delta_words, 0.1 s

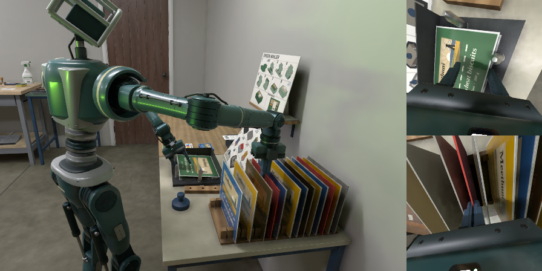R 242 446 829, -2 100 -1, 99 2 16, 2. L -81 592 1172, 51 86 -10, -86 49 -12, 62. Base. Camera 651, 1 34 94, 100 -4 0

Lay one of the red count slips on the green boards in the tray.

R right 0 tipaway 0 close 2 L left 9 near 1 close 1 B500500500
